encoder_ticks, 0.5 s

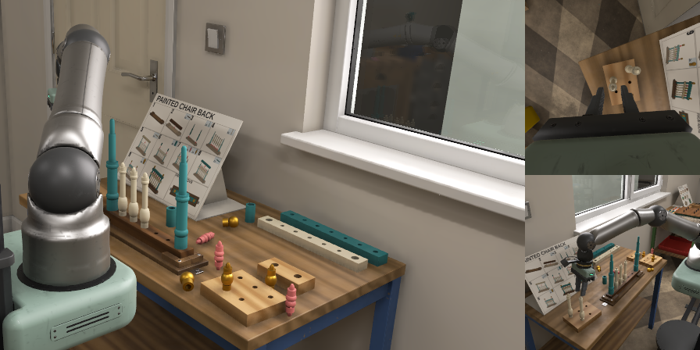R joints -52 59 21 48 -17 64 -8, 396 650 198, 5 20 -98, 97 -25 0, 30. Torso joints 492. Base. Camera -441 -921 657, 68 66 -31, 71 -70 7
1457,2716,2290,2593,1855,2780,1958,30,492,0,0,2048

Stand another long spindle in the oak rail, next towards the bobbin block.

1457,2721,2289,2596,1855,2770,1960,30,492,0,0,2048
